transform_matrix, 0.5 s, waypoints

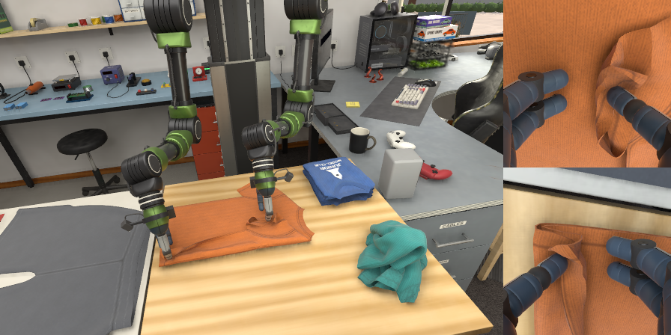R 549 -310 25, 0 0 -100, -97 -25 0, 32, tips 0 -25 146, 12 24 147, -12 24 147. L 469 -14 27, 0 0 -100, 100 -1 0, 31, tips 0 25 145, 12 -23 147, -12 -24 146. Base. Camera 1134 -121 632, -83 9 -55, 15 99 -7
right matrix: 0.252 -0.968 -0.002 0.549 -0.968 -0.252 -0.004 -0.310 0.004 0.003 -1.000 0.025; gripper: 0.032; thumb: 0.000 -0.025 0.146; index: 0.012 0.024 0.147; middle: -0.012 0.024 0.147
left matrix: 0.008 1.000 -0.001 0.469 1.000 -0.008 -0.001 -0.014 -0.001 -0.001 -1.000 0.027; gripper: 0.031; thumb: 0.000 0.025 0.145; index: 0.012 -0.023 0.147; middle: -0.012 -0.024 0.146
base: 0.000 0.000 0.000

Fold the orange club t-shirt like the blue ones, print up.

right matrix: 0.252 -0.968 -0.003 0.546 -0.968 -0.252 -0.004 -0.310 0.003 0.004 -1.000 0.024; gripper: 0.031; thumb: 0.000 -0.025 0.145; middle: -0.012 0.024 0.146
left matrix: 0.007 1.000 -0.001 0.464 1.000 -0.007 -0.001 -0.013 -0.001 -0.001 -1.000 0.026; index: 0.012 -0.024 0.147; middle: -0.012 -0.024 0.147
